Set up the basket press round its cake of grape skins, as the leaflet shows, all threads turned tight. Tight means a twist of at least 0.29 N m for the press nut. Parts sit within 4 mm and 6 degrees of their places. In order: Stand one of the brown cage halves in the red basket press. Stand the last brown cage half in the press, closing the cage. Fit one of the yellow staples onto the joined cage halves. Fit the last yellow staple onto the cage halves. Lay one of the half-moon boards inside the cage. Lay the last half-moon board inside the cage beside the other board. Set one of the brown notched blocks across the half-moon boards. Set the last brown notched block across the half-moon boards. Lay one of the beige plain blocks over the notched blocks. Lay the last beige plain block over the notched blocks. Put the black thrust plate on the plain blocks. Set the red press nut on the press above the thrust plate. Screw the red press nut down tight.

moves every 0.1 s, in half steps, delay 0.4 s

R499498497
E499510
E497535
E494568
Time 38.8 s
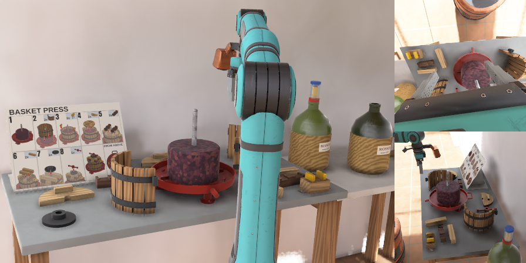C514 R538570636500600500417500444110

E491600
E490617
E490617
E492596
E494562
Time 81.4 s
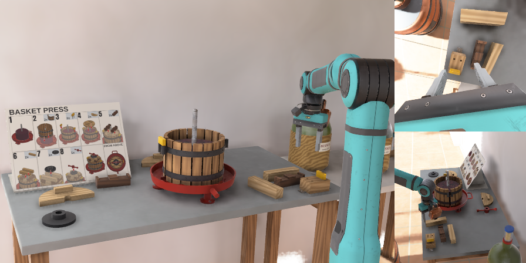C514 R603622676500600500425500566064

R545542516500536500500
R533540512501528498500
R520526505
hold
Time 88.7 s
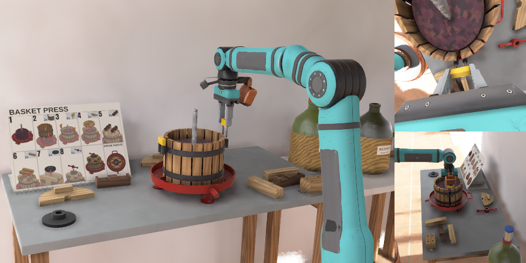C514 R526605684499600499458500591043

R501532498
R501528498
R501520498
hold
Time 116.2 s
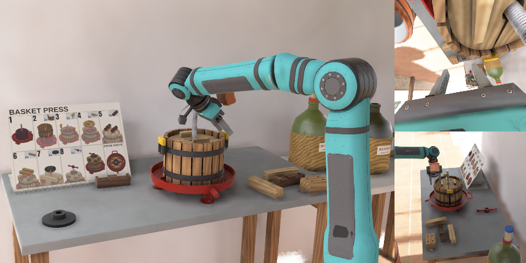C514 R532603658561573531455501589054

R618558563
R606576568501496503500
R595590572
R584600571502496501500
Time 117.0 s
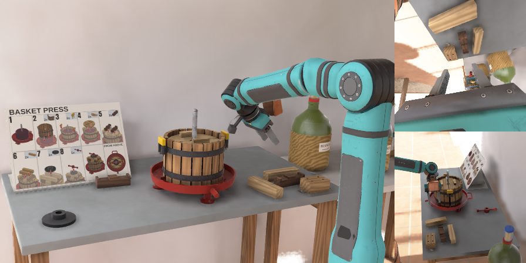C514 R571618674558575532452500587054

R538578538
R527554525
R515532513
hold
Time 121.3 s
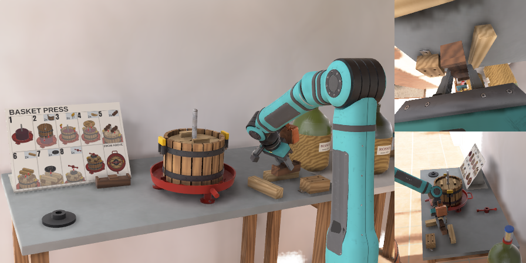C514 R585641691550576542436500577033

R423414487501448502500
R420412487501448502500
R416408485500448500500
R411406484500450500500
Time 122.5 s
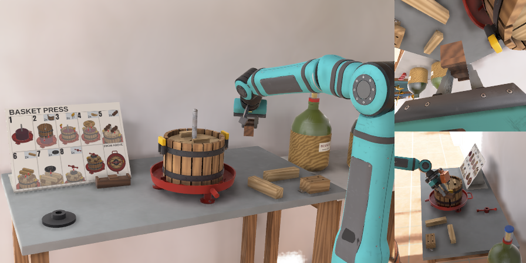C514 R544602685504576565400501506033

R389498474500452500500
R401508477500458500500
R420522481499466502500
R443530487499476502500
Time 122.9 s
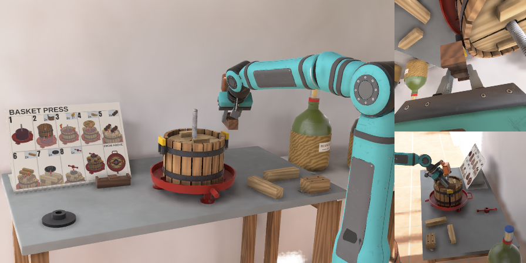C514 R527598682489576564402500482033

R467526491
hold
hold
hold
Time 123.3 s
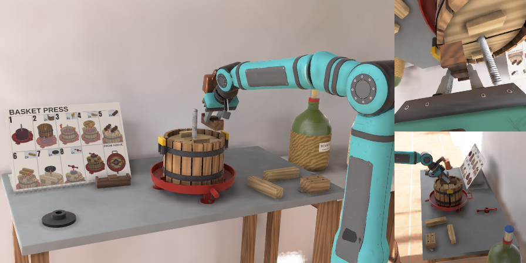C514 R512599678475576560408501461033

hold
hold
hold
hold
R503498499
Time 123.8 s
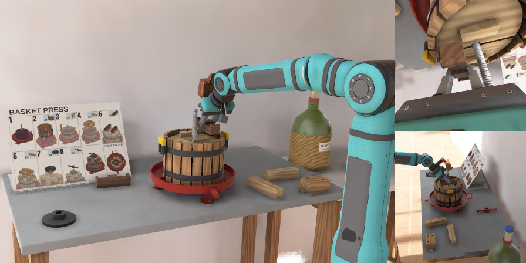C514 R509602678472576559410500457033

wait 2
R501508498500498500500
R501518498
R500530500
R500534500
R501534498
R501528498
R501518498
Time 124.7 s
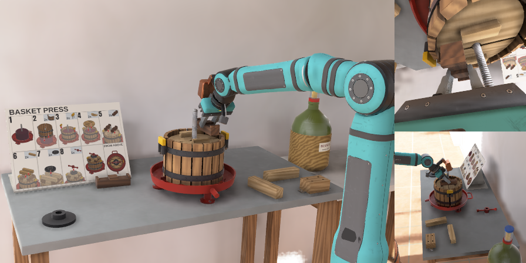C514 R509604678472576559410500457033

hold
hold
hold
hold
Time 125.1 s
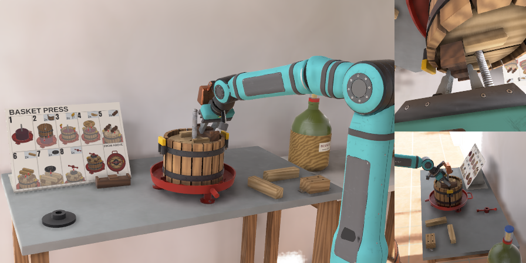C514 R509609678472576559410500456033

R501498498500500500510
R501498498500500500508
hold
hold
R504486495
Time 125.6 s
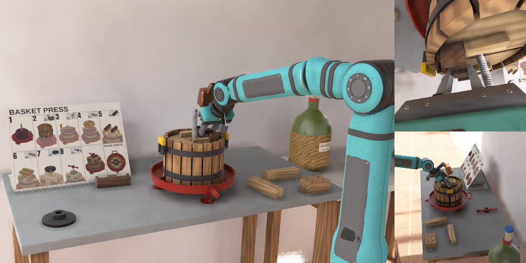C514 R509610678472576559410500456033

R506466492
R510446494500498500504
R511434505500494500500
R508434529498484499504
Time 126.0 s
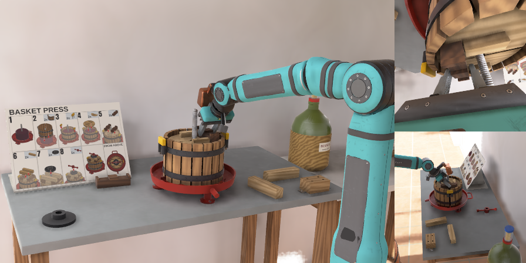C514 R509610678472576559410500456041

R504442560498472499500
R492454581496462498504
R476466587497454498500
R457478579497448498500
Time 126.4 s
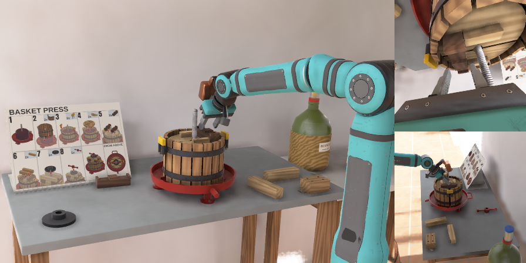C514 R510603678471576558411500455050

R440488565497446498500
R423496551497446497500
R410502538497446497500
R398508526497446497500
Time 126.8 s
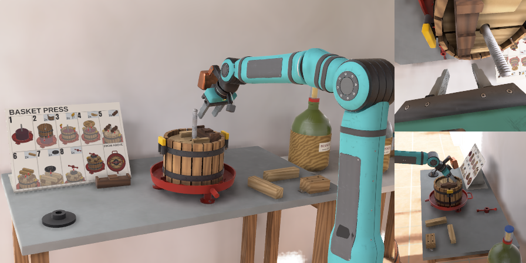C514 R509596689461578550421500438054

R388512515498446497500
R380516507498446497500
R375520498498448497500
R370524492498446496500
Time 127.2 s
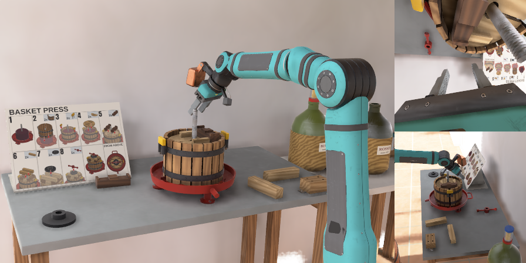C514 R497596698450579535442500418054

R368528486499448496500
R364534478499446496500
R363540473499446496500
R361548464499446496500
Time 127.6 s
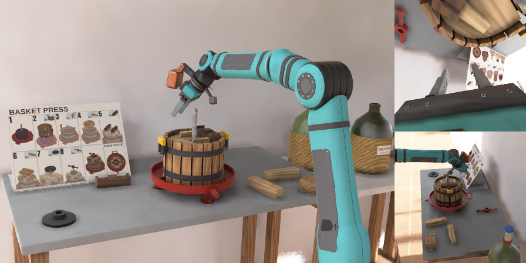C514 R478599699444581519468500405054

R364554458500448496500
R372564448500452496500
R382576440500456496500
R398588432501462496500
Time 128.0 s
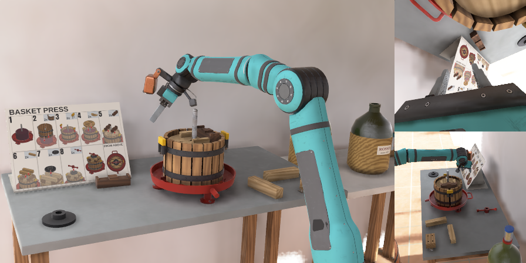C514 R455606696444583500500500400054

R415600424500466498500
R435608424500474498500
R457610429500482500500
R474602440500490500500
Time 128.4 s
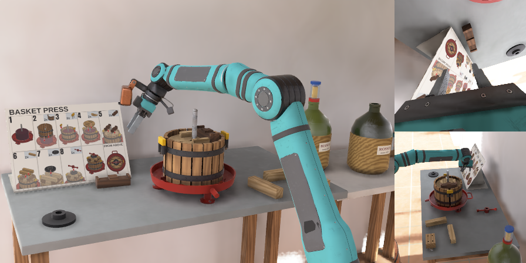C514 R437615689447584488522500402054

R489584455500494500500
R496560473
R501534487
hold
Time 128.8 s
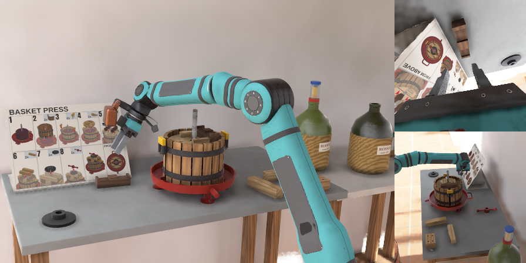C514 R427632677451585481535500406054

hold
hold
hold
hold
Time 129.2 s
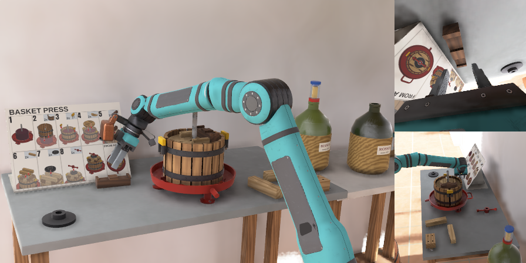C514 R426642673451585480537500407054

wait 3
R502514501
R502532501
R502554501
R501564498
R501560498
R501550498
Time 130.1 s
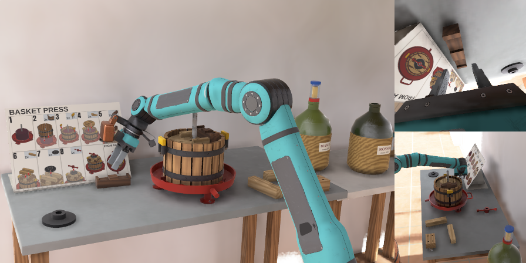C514 R426644673451585481537500407054

R503534499
hold
hold
R503498499500500500460
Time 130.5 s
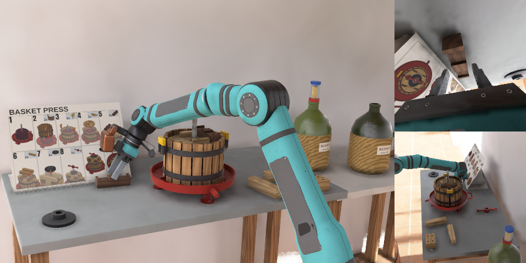C514 R425653673451585480537500407054

R501498498500500500460
R501498498500500500460
R501498498500500500490
R503498499500500500490
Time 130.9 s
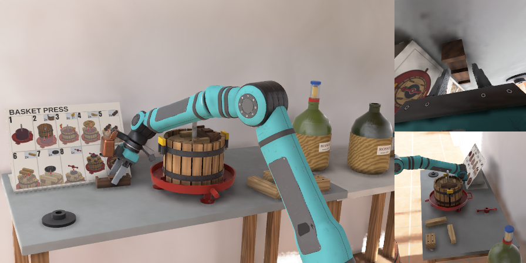C514 R426656673451585481537500407054

R503498499500500500490
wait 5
R500472500
R500444500
R498402499500502500500
R500372500499506502500
R503356497499512502500
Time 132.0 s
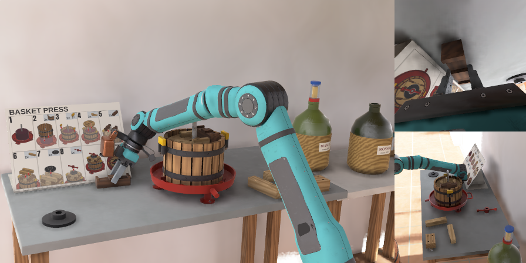C514 R426656673451585481537500407033

R510346495499518502500
R521348491500528500500
R532356488500538500500
R542374486502546501500
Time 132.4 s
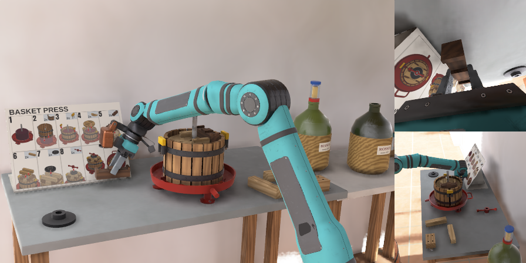C514 R425646673451585481536500407033

R551394484502550500500
R558414484500552500500
R560428482500552500500
R565440482500552500500
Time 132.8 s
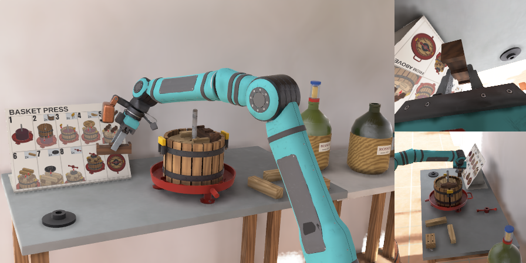C514 R427623672449585487524499403033

R565448484502552500500
R569456485502554500500
R570460484500554502500
R573464486500554502500
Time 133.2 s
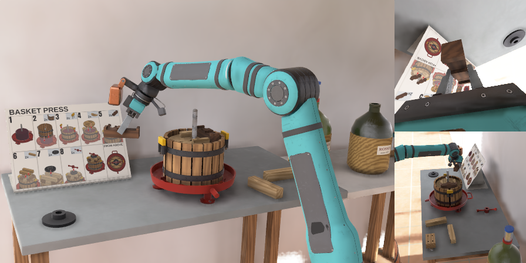C514 R435608670447585501497500400033

R577468485500552500500
R579472487502552499500
R581476488502552499500
R587480490500554500500
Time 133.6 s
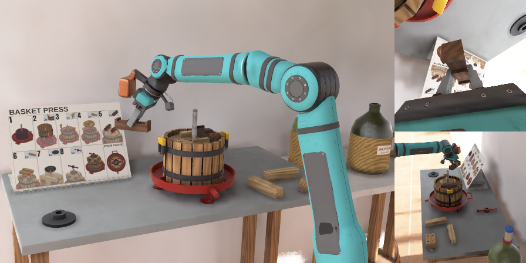C514 R445601667450585517468500405033

R592482492500554500500
R598488498500554500500
R603496502500552500500
R606508506501550499500
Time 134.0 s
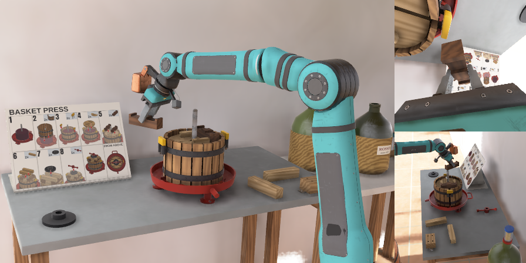C514 R457597665456585530443500418033

R603522509501544498500
R584534510501534498500
R559540508500522500500
R534532505500512500500
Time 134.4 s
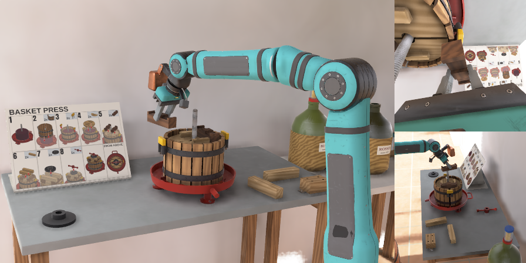C514 R471595665466585541422499437033

hold
hold
hold
hold
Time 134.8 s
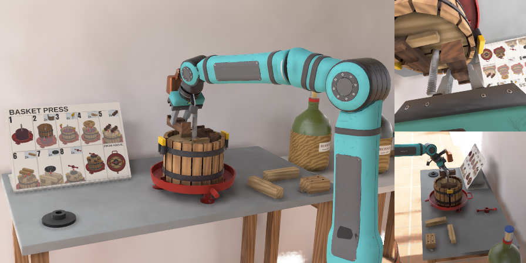C514 R486601667476585548411500455033

hold
hold
R501498498
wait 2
R501508498
R502518496
R502530496
R502534496
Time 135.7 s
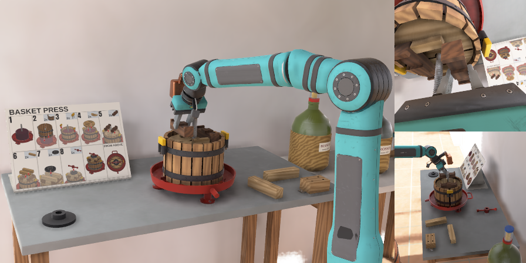C514 R487603667477585548410500457033

R501534498498500499500
R501528498
R501520498
hold
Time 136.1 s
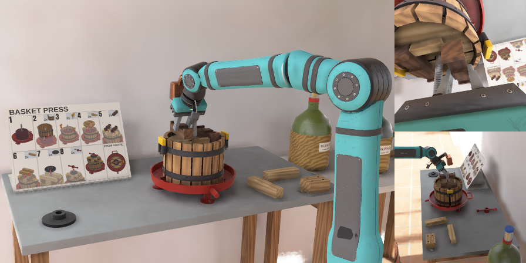C514 R487605667477585548410500457033

hold
R503498499
hold
hold
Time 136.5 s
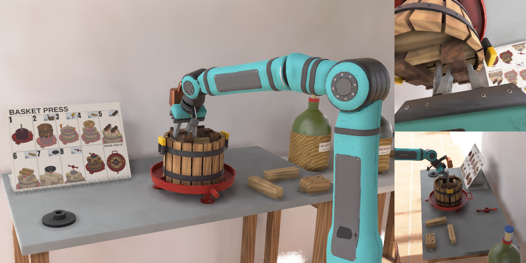C514 R487610667477585547410500457033

R501498498500500500510
R501498498500500500508
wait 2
R504484497
R505462494
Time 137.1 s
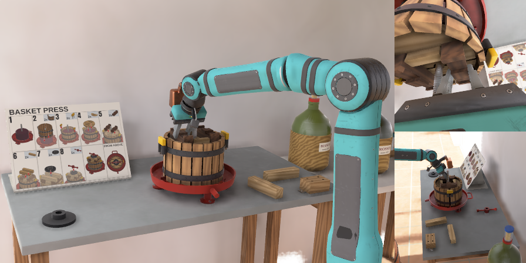C514 R487611667477585547410500456042

R510440485502504501505
R515426469502510501500
R528428456502518501506
R546438448504528502500
